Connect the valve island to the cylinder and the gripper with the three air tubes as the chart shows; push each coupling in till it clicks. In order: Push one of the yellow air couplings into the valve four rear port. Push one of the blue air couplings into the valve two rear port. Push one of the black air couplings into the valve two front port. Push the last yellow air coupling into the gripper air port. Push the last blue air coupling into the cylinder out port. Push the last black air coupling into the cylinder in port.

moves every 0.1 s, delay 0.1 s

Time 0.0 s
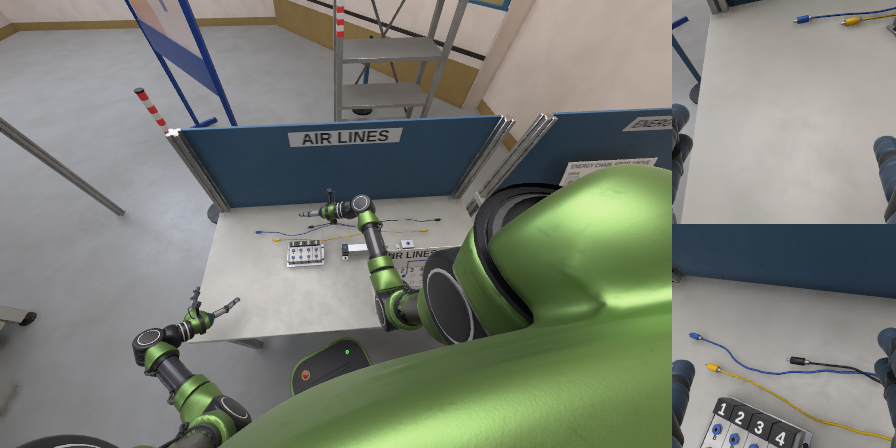C557 R480691391451569554585523547127t500425646i512574647m488574647e540656284 L386716308504553585597519484126t500575645i512426647m488426647e439658222

R501499499 L501499499
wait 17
R501498499t500501500i500499500m500499500 L500498500500499500500t500499500i500501500m500501500
R505492498501502499500t500509500i500491500m500491500 L497492502499496500500t500491500i500509500m500509500
R510485497502503497500t500512500i500488500m500488500 L494484504498492500500t500488500i500512500m500512500
R516476495504505495500t500511500i500489500m500489500 L490473506497487500500t500489500i500511500m500511500
R521470494505507494500t500510499i500490499m500490499 L489463507496482499500t500489500i500511500m500511500
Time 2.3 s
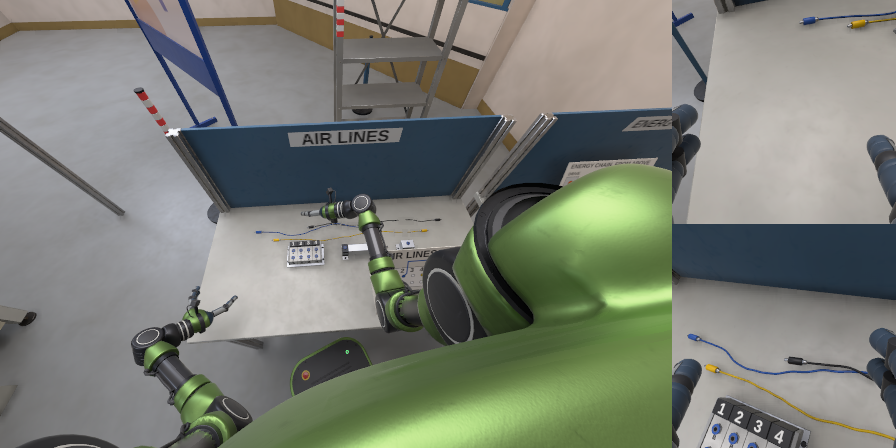C557 R482689390453569555586522546116t500433646i512566647m488566647e541656283 L385714308500554584598518488117t500568646i512434647m488434647e440658221

R524465492505508494500t500511500i500489500m500489500 L489454507497479498500t500489500i500511500m500511500
R525462491505509494500t500511500i500489500m500489500 L491448506498478498500t500489500i500511500m500511500
R526461489505510494500t500512500i500488500m500488500 L492444505499478497500t500489500i500511500m500511500
R527461489505510495500t500511497i500489496m500489496 L494441504500479497500t500489498i500511497m500511497
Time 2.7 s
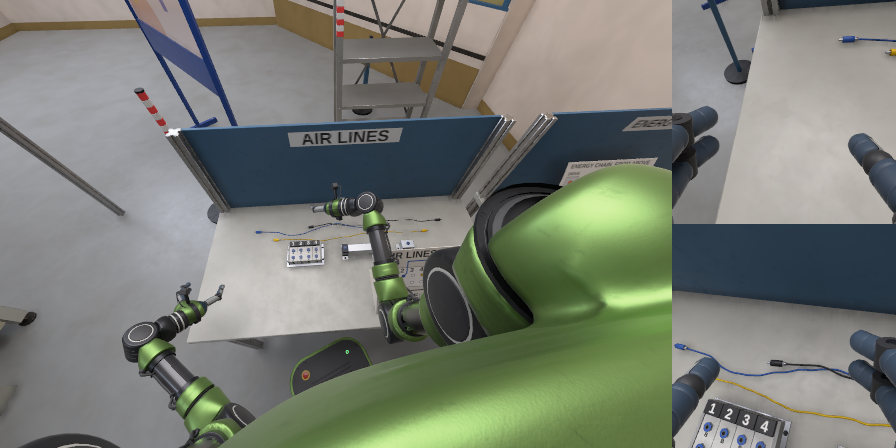C557 R490677388464568563591513539091t500446646i512553647m488553647e542657276 L381699311482558579598517511091t500554646i512447647m488447647e446658218

R526461488505511496500t500511493i500489492m500489492 L495439501500478497500t500489494i500511493m500511493
R526462486505511496500t500512487i500487486m500487486 L496437500501478498500t500488488i500512487m500512487
R525462484505511497500t500512486i500488487m500488487 L497437497502478498500t500488485i500512486m500512486
R525462483505511497500t500511490i500489491m500489491 L498438494503478498500t500489489i500511490m500511490
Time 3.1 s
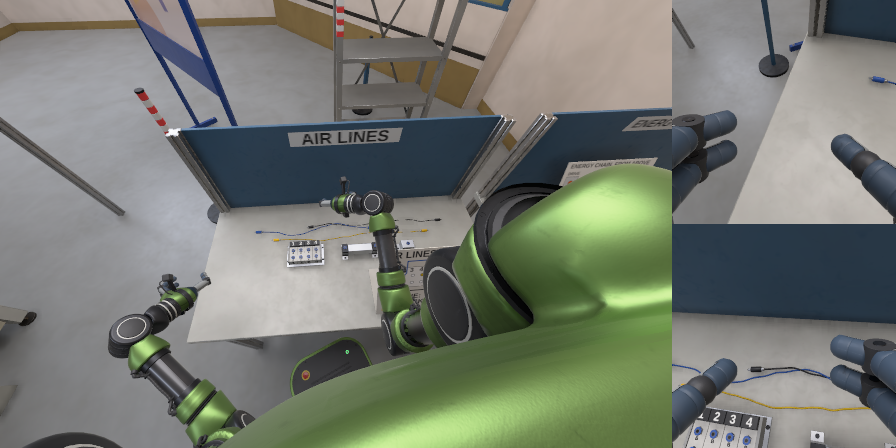C557 R500663384477566571596505527061t500460639i512537639m488537639e543658270 L378678312463560571592514537062t500540640i512462640m488462640e450658214

R525462483505511498500t500511495i500490496m500490496 L499441491503479497500t500489494i500511495m500511495
R524463482505511498500t500510499i500494499m500494499 L501443489504479497500t500490498i500510499m500510499
R523466482505510499500t500505500i500495500m500495500 L502446488505479497500t500494500i500505500m500505500
R520469483505509499500t500505500i500495500m500495500 L503449487506480497500t500495500i500505500m500505500
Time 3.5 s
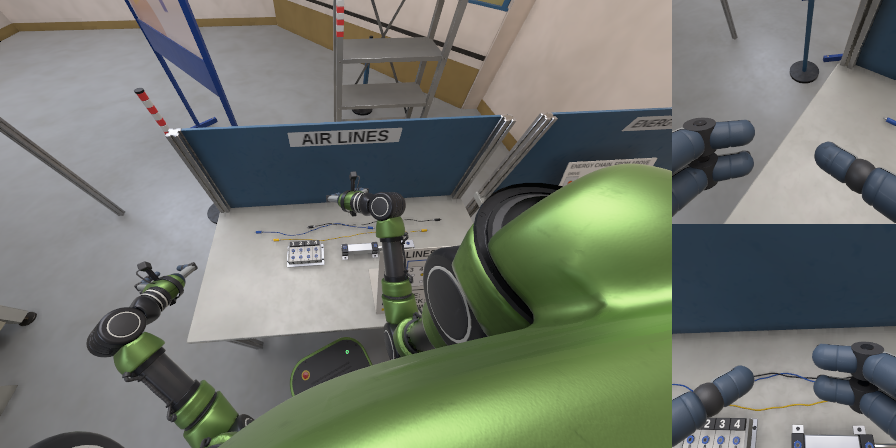C557 R509650379488562578599501514035t500474630i512525631m488525631e544658264 L377656310447559561579509560035t500527630i512475631m488475631e451658213

R517474485504508500500t500505498i500496499m500496499 L504458488507484497500t500497499i500502499m500502499
R514479488503507500500t500503500i500497500m500497500 L504468490506488497500t500491496i500507498m500507498
R509487492t500506497i500496498m500496498 L502482493504493498500t500497498i500502499m500502499
Rt500499501i500499501m500499501 Lt500493497i500505498m500505498
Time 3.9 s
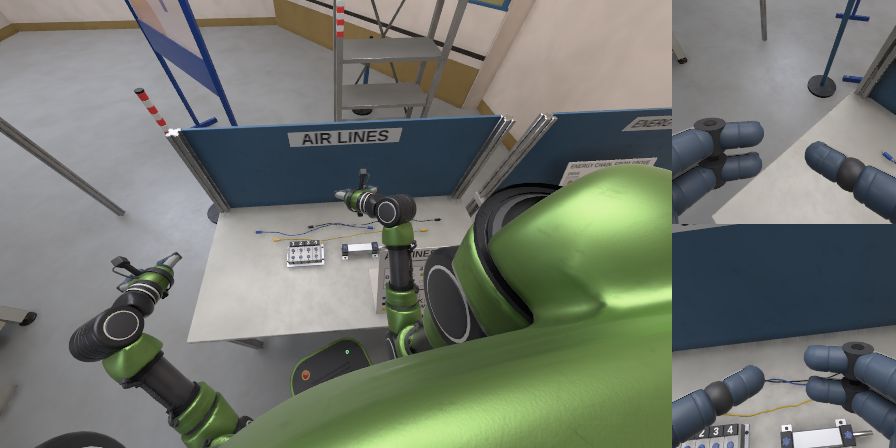C557 R515640374497558581600500504025t500479629i512521630m488521630e545658260 L377640305437558553565501576024t500521628i512480630m488480630e450658213

Lt500503502i500498501m500498501
Ri500501501m500501501
hold
R500499499
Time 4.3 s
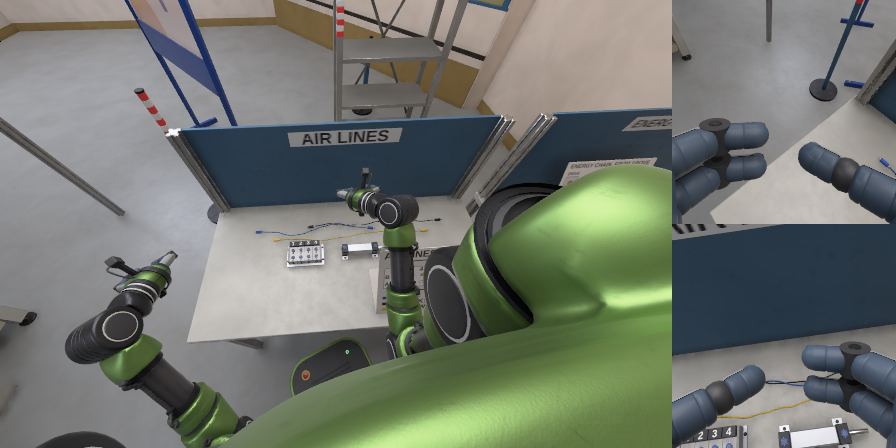C557 R516638373498558582600500502024t500479630i512520631m488520631e545658259 L377638305436557552563500578021t500519628i512481630m488481630e451658212

hold
L501499498
L501499498
hold
L501499498
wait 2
R499504501502497495500
R497510503504494489500
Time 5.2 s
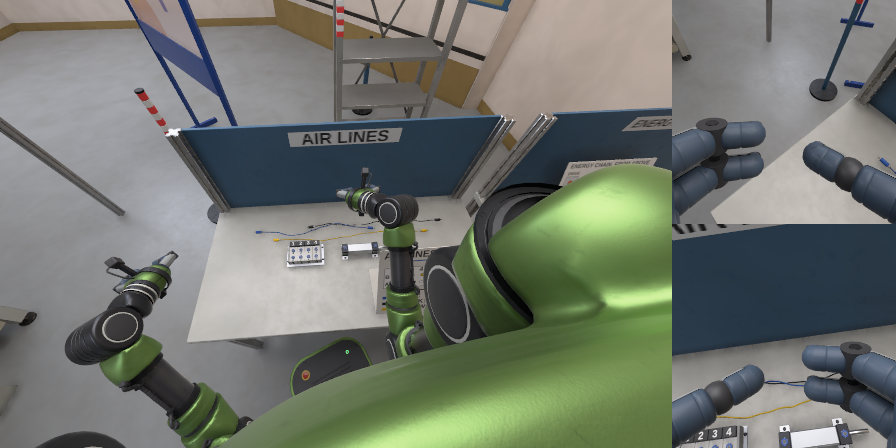C557 R516638373498558582600500502025t500479630i512520631m488520631e545658259 L378638304436557552563500578024t500521629i512480630m488480630e451657212

R493517505507489483500
R489521505509486480500
R486524505509483478500
R485524504510482477500
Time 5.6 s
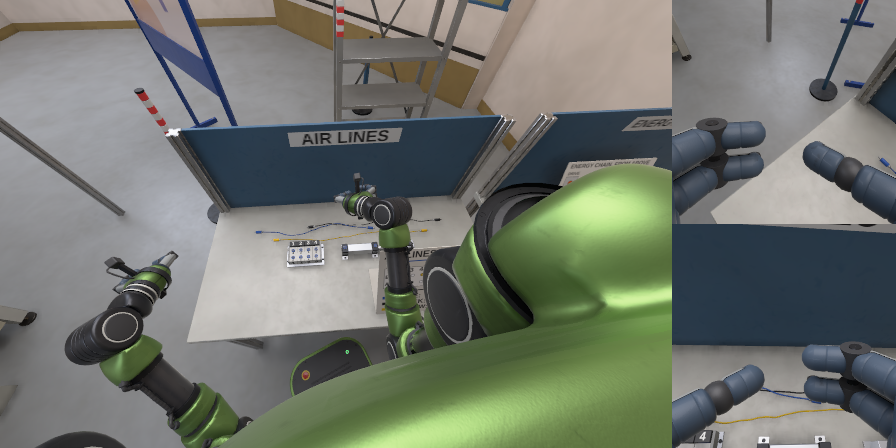C557 R514643375499552586598482513025t500479630i512520631m488520631e545657258 L378638304436557552563500578024t500521629i512480630m488480630e451657212

R484524503510481476500
R482525501510480477500
R480525499509479478500
R480524498509479478500
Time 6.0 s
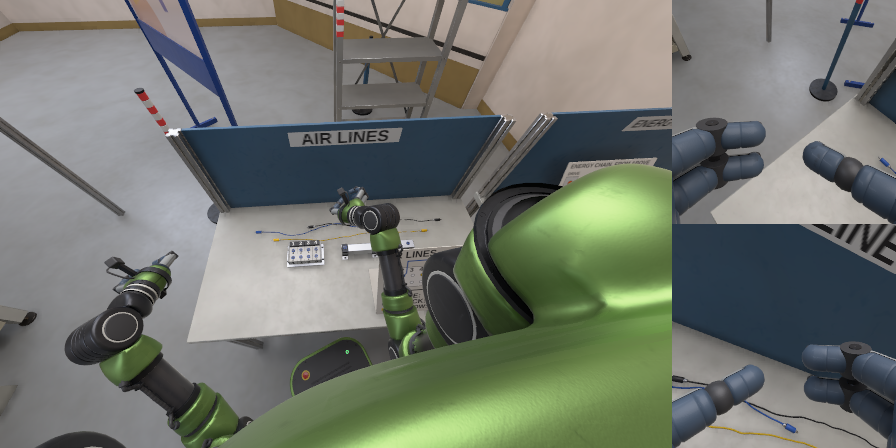C557 R508652377492542590583453530025t500479630i512520631m488520631e546657256 L378638304436557552563500578024t500521629i512480630m488480630e451658212

R479524496509478479500
R479524495510478479500
R478524493510477480500
R478524492509477480500
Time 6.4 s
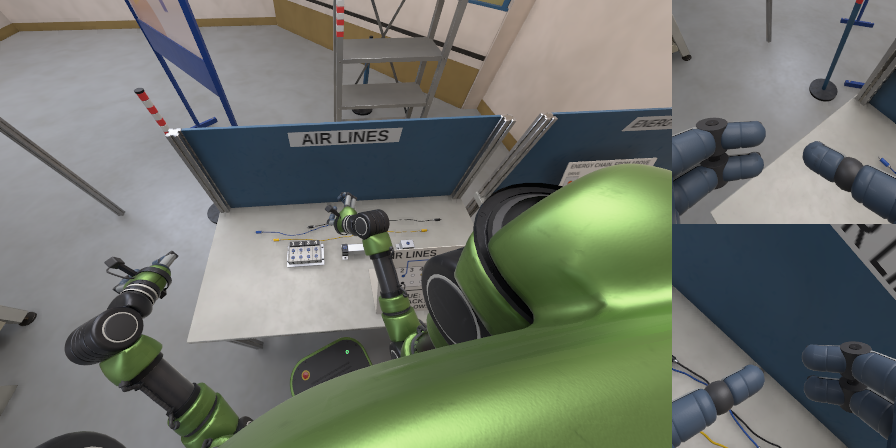C557 R500661376478535591557429541025t500479630i512520631m488520631e548657255 L378638304436557552563500578024t500521629i512480630m488480630e451658212

R478523490509476481500
R479523489509476481500
R479523488509476482500
R479523488509476482500
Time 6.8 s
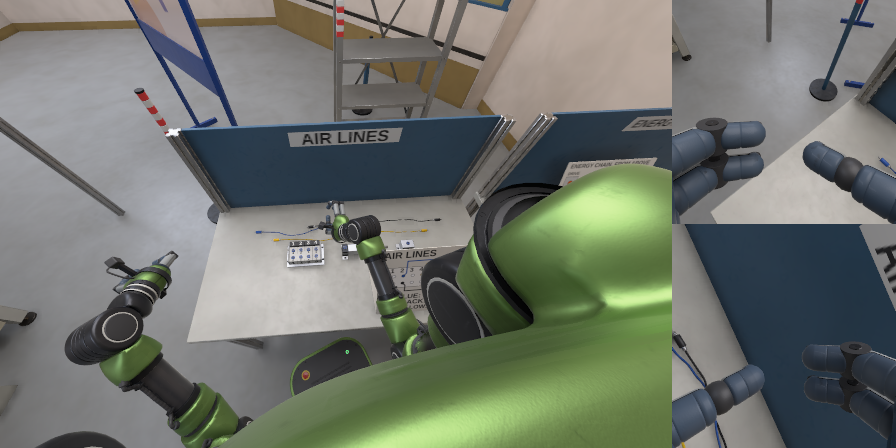C557 R491670373460532586525414544025t500479630i512520631m488520631e548657255 L378638304436557552563500578024t500521629i512480630m488480630e451658212

R480522488509476482500
R481522487510475482500
R482521487510475482500
R483520488510475483500
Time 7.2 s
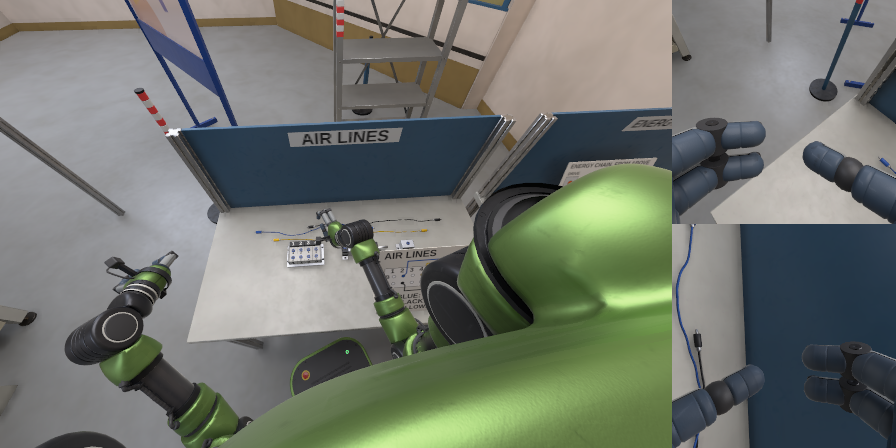C557 R483678369443534575492407536025t500479630i512520631m488520631e549657256 L378638304436557552563500578024t500521629i512480630m488480630e451657212

R484518489510476483500
R485517489510476483500
R486517488510475483500
R486517488510475483500
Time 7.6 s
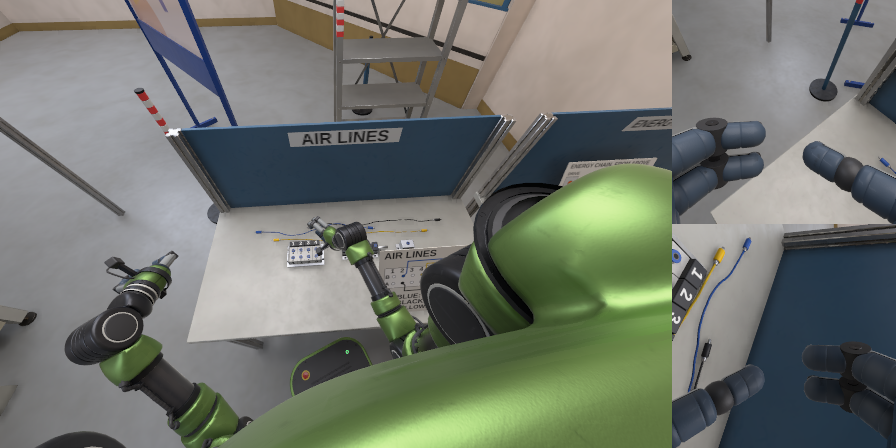C557 R477686365430539559464408517025t500479630i512520631m488520631e548657258 L378638304436557552563500578024t500521629i512480630m488480630e451658212

R487516488510475483500
R487516487510475483500
R488516487509474483500
R489516487509474484500
